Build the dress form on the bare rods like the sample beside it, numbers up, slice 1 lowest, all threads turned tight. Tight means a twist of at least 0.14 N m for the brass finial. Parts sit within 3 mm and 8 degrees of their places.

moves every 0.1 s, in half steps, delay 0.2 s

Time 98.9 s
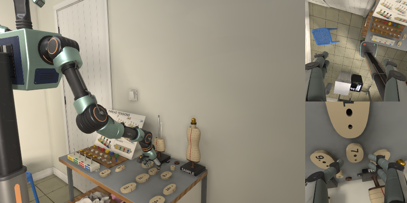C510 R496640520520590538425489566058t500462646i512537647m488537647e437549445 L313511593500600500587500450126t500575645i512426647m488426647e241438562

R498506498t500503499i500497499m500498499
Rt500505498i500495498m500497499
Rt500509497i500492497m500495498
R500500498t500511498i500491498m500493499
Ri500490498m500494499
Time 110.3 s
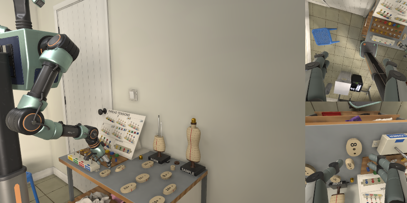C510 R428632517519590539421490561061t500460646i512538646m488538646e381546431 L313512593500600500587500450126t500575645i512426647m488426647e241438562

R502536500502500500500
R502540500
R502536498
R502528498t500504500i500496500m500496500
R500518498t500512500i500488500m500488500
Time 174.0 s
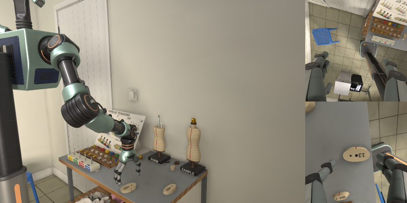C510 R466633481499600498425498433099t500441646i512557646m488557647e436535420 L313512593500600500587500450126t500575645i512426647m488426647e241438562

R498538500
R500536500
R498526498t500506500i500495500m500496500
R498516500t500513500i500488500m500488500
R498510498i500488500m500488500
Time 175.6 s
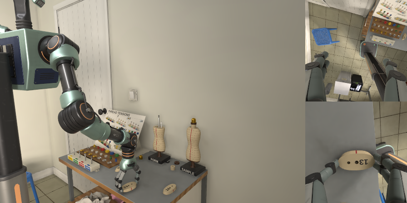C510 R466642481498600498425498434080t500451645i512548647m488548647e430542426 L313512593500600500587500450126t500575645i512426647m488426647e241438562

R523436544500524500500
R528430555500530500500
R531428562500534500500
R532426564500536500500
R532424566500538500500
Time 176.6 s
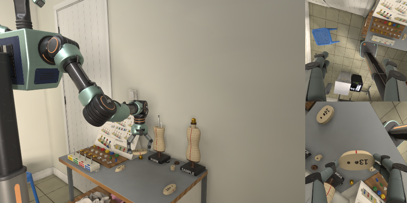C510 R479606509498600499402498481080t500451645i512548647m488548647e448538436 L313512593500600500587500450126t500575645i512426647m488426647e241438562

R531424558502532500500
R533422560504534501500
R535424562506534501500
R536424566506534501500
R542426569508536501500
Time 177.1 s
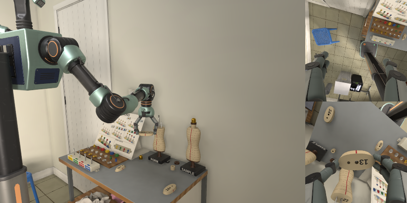C510 R488587525497600502401497512080t500451645i512548647m488548647e455540452 L313512593500600500587500450126t500575645i512426647m488426647e241438562

R543432572508536501500
R545438576506536499500
R544444582506536499500
R542462582500534498500
R536478577494532499500
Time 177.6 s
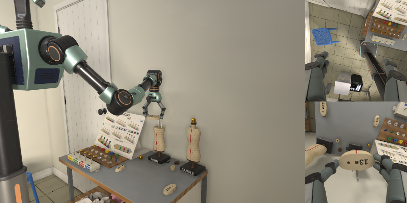C510 R500569545498600508410494544080t500451645i512548647m488548647e460538475 L313511593500600500587500450126t500575645i512426647m488426647e241438562

R523498560490528500500
R510512538488522502500
R503516517492512501500
R500510502
R499504494
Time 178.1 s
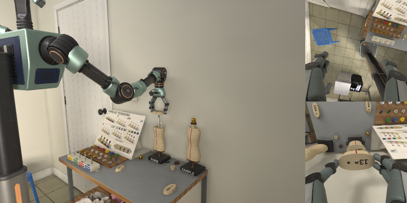C510 R506567561498600502424497565080t500451646i512548647m488548647e459531500 L313512593500600500587500450126t500575645i512426647m488426647e241438562

hold
hold
hold
R500502500500498500500
R500506500
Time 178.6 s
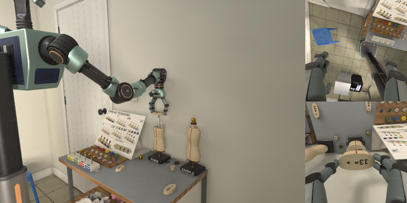C510 R506568561498600501424498565080t500451646i512548647m488548647e458531501 L313511593500600500587500450126t500575645i512426647m488426647e241439562

R498508498500498500500
R499508496
R499510496
R498510498
R498506498
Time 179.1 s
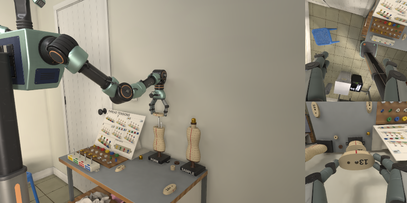C510 R506570561498600501423498564080t500451646i512548647m488548647e458531501 L313512593500600500587500450126t500575645i512426647m488426647e241439562

hold
hold
R498518498
R498536498
R498542498
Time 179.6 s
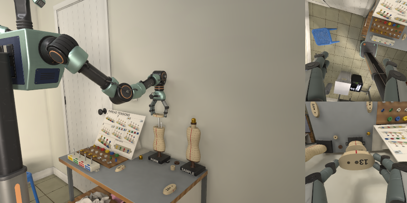C510 R506572561498600501423498564080t500451646i512548647m488548647e457532501 L313512593500600500587500450126t500575645i512426647m488426647e241438562

R500538498
R500536498
R498534498
R498534498
R498534498
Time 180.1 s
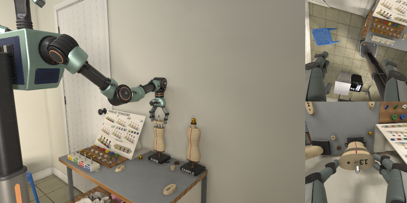C510 R506583561498600501423498564080t500451646i512548647m488548647e456533501 L313512593500600500587500450126t500575645i512426647m488426647e241438562

R498524498
R498512498t500508500i500494500m500494500
R500504498t500503500i500498500m500498500
Rt500499500i500501500m500501500
R498498498t500498500i500502500m500502500
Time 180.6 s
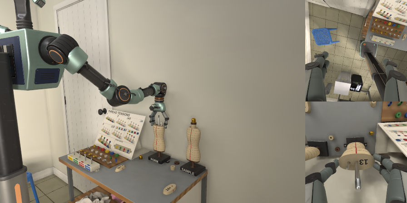C510 R506590561498600501423498564080t500451646i512548647m488548647e454534501 L313512593500600500587500450126t500575645i512426647m488426647e241438562

Rt500497500i500503500m500503500
Rt500497500i500503500m500503500
hold
hold
Rt500499500
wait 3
R500492498t500496500i500504500m500504500
R500484498t500495500i500505500m500505500
R501470496
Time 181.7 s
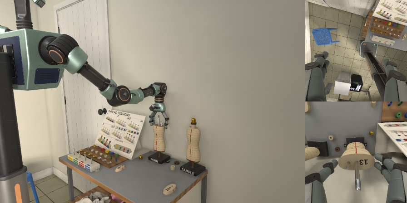C510 R506590561498600501423498564089t500446646i512552647m488552647e454534501 L313512593500600500587500450126t500575645i512426647m488426647e241438562

R499458496500498500500
R498440498500484500500
R500428498500470500500t500507500i500496500m500497500
R500434498500462500500t500514500i500488500m500489500
R501446494500464502500t500512500m500489500
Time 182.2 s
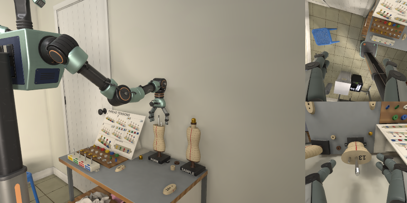C510 R506581561498600501421498561098t500442646i512557647m488557647e456533501 L313512593500600500587500450126t500575645i512426647m488426647e241438562

R501466478500474502500i500488500m500489500
R505482456500484500500t500503500i500488500m500489500
R504500434500496500500t500503500i500489500m500489500
R505512420502504500500t500505500i500495500m500495500
R506526414502510500500t500508500i500496500m500495500
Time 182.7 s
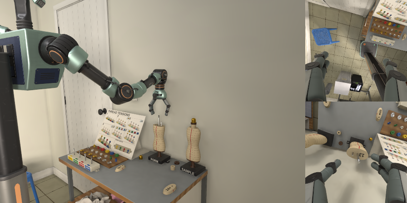C510 R507569557498600501407498538071t500455646i512541647m488543647e459532498 L313512593500600500587500450126t500575645i512426647m488426647e241438562

R506536412500512502500t500501500i500498500m500498500
R506546412500514502500t500504499i500494499m500494499
R506554412500514502500t500501500i500499500m500499500
R506560414500514502500t500506499i500497499m500497499
R507562418500514500500t500503500i500502500m500501500
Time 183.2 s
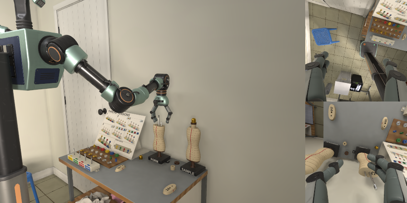C510 R509577536498600501411497545057t500460646i512534647m488535647e462536473 L313511593500600500587500450126t500575645i512426647m488426647e241438562

R509568420500512500500t500503500i500499500m500498500
R509572420502510500500t500500501i500502500m500501500
R508574422502510500500
R510574423500510500500
R510574425500510502500
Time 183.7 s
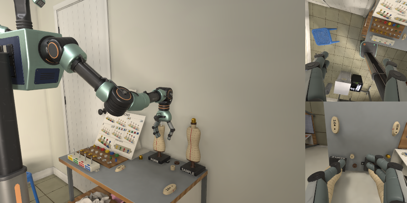C510 R511595514497600502416497555051t500465645i512532646m488533646e462533452 L313511593500600500587500450126t500575645i512426647m488426647e241438562

R510576425500510500500
R510576425500508500500
R510574425502508500500
R510572425502508500500
R509564433500508498500
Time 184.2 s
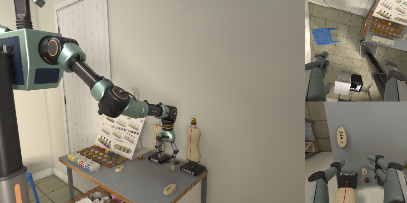C510 R514615495496600502422496562053t500464646i512534646m488534646e460532443 L313512593500600500587500450126t500575645i512426647m488426647e241438562

R505554442500506498500
R503540456500504500500
R502522474
hold
R498498498
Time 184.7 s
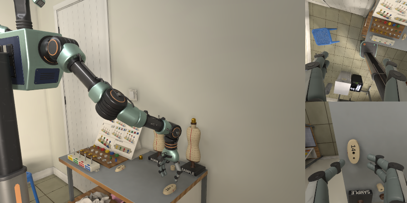C510 R516632478496600503426495567053t500464646i512534646m488534646e457534443 L313511593500600500587500450126t500575645i512426647m488426647e241438562

hold
hold
hold
R498498500
R498498502
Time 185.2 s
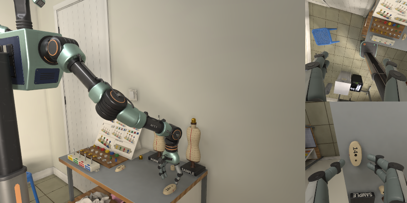C510 R516633477496600503426495567053t500464646i512534646m488534646e457535444 L313511593500600500587500450126t500575645i512426647m488426647e241438562

hold
hold
hold
R498510498
R498524498500500498500
R498534500
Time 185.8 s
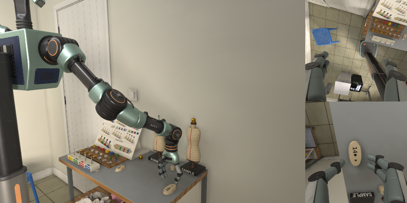C510 R516633477496600503426495567053t500464646i512534646m488534646e457535444 L313512593500600500587500450126t500575645i512426647m488426647e241438562

R500538500
R498534500
R498526498t500505499i500496500m500496500
R498516498t500513499i500488500m500488500
R498508498
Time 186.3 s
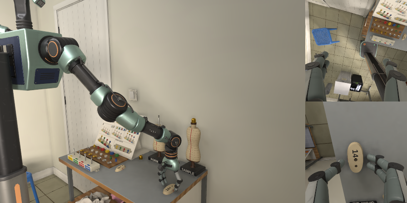C510 R516642477497600503426495567053t500465646i512534646m488534646e456539452 L313512593500600500587500450126t500575645i512426647m488426647e241438562

R498504500t500502500i500499500m500499500
Rt500504499i500498499m500498499
Rt500508497i500494498m500494498
R498500498t500511497i500492498m500492498
hold
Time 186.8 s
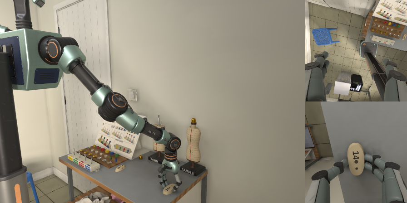C510 R516644477497600503426496567036t500473645i512527646m488527646e457539455 L313512593500600500587500450126t500575645i512426647m488426647e241438562

Ri500492499m500492499
R498496498
R498482498
R500464500500502500500
R498448514500510500500
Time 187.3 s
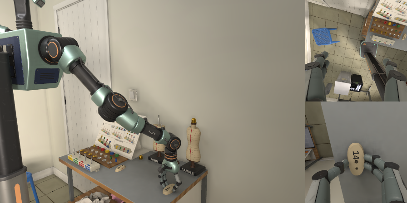C510 R516644477497600503426496567035t500474645i512526646m488526646e456539455 L313512593500600500587500450126t500575645i512426647m488426647e241438562

R493442529500518500500
R490434547500526500500
R489430555500532500500
R490428563500536500500
R489426567500538500500
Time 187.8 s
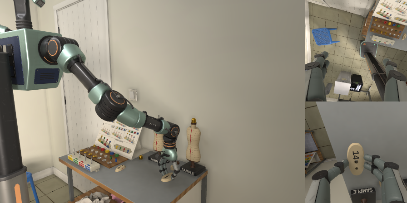C510 R515629485498600503436496577034t500474645i512526646m488525647e456536445 L313511593500600500587500450126t500575645i512426647m488426647e241438562

R489424567502540500500
R488424565502540500500
R487422567500540502500
R487422567500540502500
R488422563500538500500
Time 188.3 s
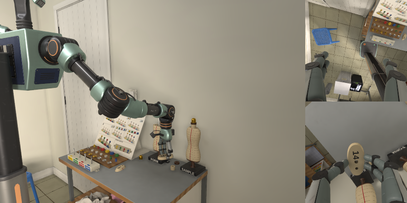C510 R513610502499600504467496594034t500474645i512526646m488525647e459532443 L313511593500600500587500450126t500575645i512426647m488426647e241438562

R486420563502538500500
R488422563502536500500
R490422563502536502500
R492422565502536502500
R493422570502538500500
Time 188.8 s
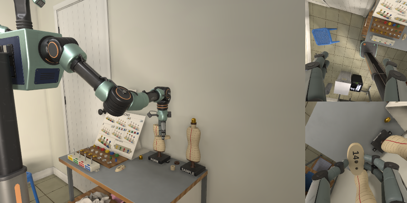C510 R510590519500600504501496600034t500474645i512526646m488525647e462533451 L313512593500600500587500450126t500575645i512426647m488426647e241438562

R494424574502538500500
R496428578504538501500
R497436585504538501500
R498446589502538500500
R498462591500538498500
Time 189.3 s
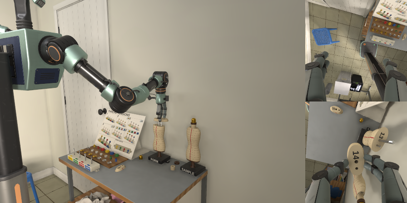C510 R509571539501600506535494594034t500474645i512526646m488525647e463534471 L313512593500600500587500450126t500575645i512426647m488426647e241438562

R493478584498536498500
R486502565496530499500
R483518542494524501500
R487520518496514499500
R495512503
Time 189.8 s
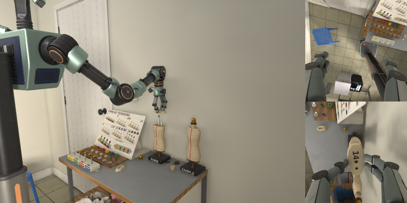C510 R507565560503600504562495578034t500474645i512526646m488525647e459532497 L313512593500600500587500450126t500575645i512426647m488426647e241438562

hold
hold
hold
hold
R499502496502500500500
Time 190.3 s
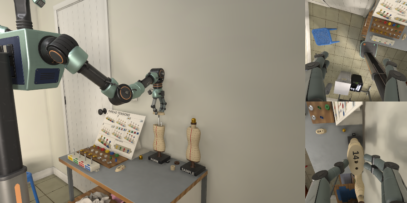C510 R506568562503600502565496576034t500474645i512526646m488525647e457533501 L313511593500600500587500450126t500575645i512426647m488426647e241439562

R499504494504500501500
R499506492
R499508494
R499510496
R498512498
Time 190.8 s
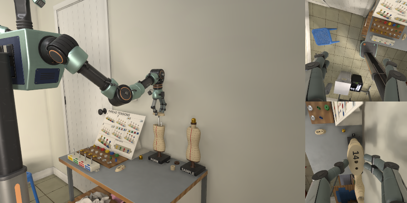C510 R506569561503600504565495576034t500474645i512526646m488525647e457533499 L313512593500600500587500450126t500575645i512426647m488426647e241439562

hold
hold
hold
hold
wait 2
R501498496
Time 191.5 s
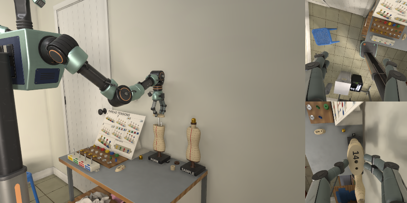C510 R506571561503600504565495576034t500474645i512526646m488525647e456534499 L313512593500600500587500450126t500575645i512426647m488426647e241438562

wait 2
R498498498
hold
R498504498
R498512498
R498522498
R498530498
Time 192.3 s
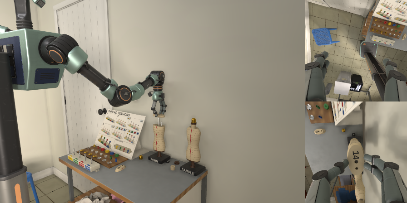C510 R506572561503600504565495576034t500474645i512526646m488525647e456534498 L313512593500600500587500450126t500575645i512426647m488426647e241438562

R498536498
R498538498
R498536498
R498530498500500500500
R498522498
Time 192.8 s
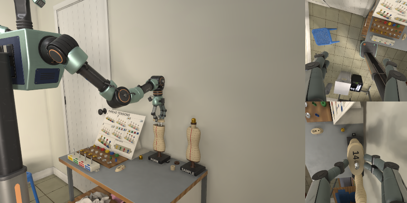C510 R506580561503600504565495576034t500474645i512526646m488526647e455536498 L313512593500600500587500450126t500575645i512426647m488426647e241438562

R498516498
R498508498t500504499i500496499m500496499
Rt500499500i500499500m500499500
Rt500499500i500502500m500502500
Rt500498500i500503500m500503500
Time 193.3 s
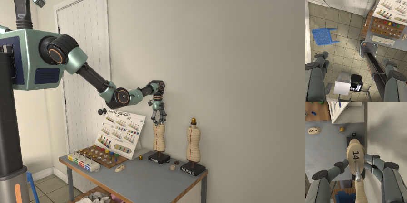C510 R506586561503600504565495576035t500474645i512526647m488526647e453537498 L313512593500600500587500450126t500575645i512426647m488426647e241438562

Rt500498500i500503500m500503500
hold
hold
R500498498t500499500
Rt500499500
hold
Rt500499500
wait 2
R498490498t500495500i500505500m500505500
R498480498500498500500
R500460498500484500500
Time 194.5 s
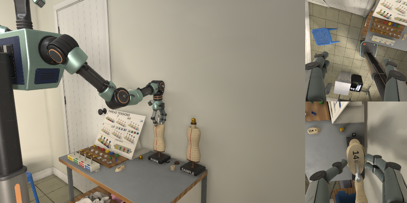C510 R506586561503600504565495576043t500470645i512529647m488529647e453537498 L313512593500600500587500450126t500575645i512426647m488426647e241438562

R501442496500470500500
R500432498500462500500
R494434497500462500500t500502500i500497500m500498500
R474444496501462494500t500503500m500497500
R449462492504464486500
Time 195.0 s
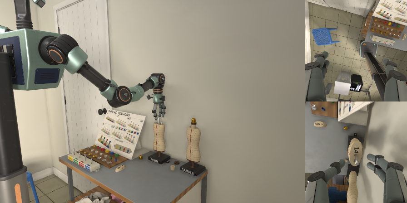C510 R506574561502600504547495588052t500465645i512534647m488534647e456535498 L313512593500600500587500450126t500575645i512426647m488426647e241438562

R425496472503466482500t500503500i500497500m500497500
R416526452501466482500t500500501i500499500m500499500
R416552442499466484500
R424564443499466484500t500499500i500501500
R431574451499468484500
